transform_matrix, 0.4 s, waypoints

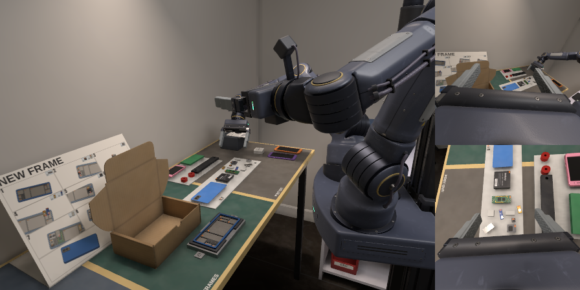R 524 -348 110, 6 65 -75, 99 -14 -4, 110. L 349 313 448, 69 -72 -7, -71 -70 10, 110. Camera 243 918 549, 26 -91 -32, -97 -26 -4
right matrix: 0.128 0.990 0.064 0.524 0.744 -0.139 0.654 -0.348 0.656 -0.036 -0.754 0.110; gripper: 0.110
left matrix: 0.124 -0.711 0.693 0.349 0.017 -0.696 -0.718 0.313 0.992 0.101 -0.074 0.448; gripper: 0.110

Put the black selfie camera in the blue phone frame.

right matrix: 0.092 0.992 0.081 0.536 0.726 -0.123 0.677 -0.340 0.682 -0.004 -0.732 0.098
left matrix: 0.122 -0.711 0.693 0.349 0.018 -0.696 -0.718 0.314 0.992 0.100 -0.072 0.448
